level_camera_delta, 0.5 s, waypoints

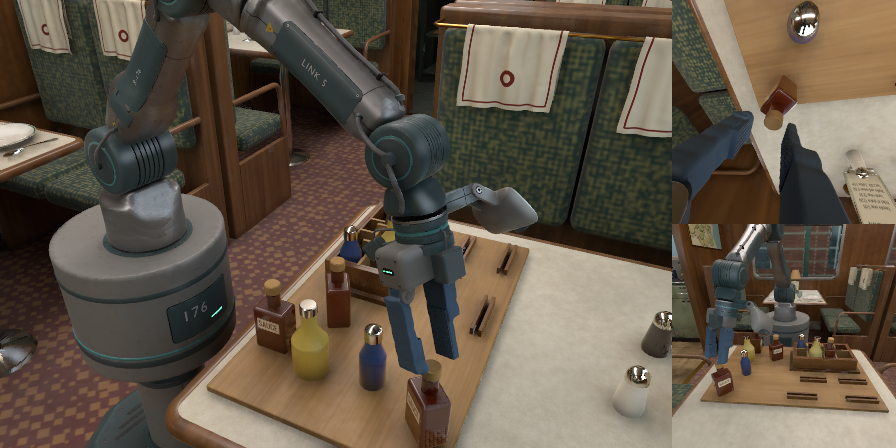R 126 469 505, 19 94 -26, 80 1 61, 39. Base. Camera 619, -1 50 87, 100 1 0

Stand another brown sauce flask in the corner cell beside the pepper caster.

R498525498 B500500500
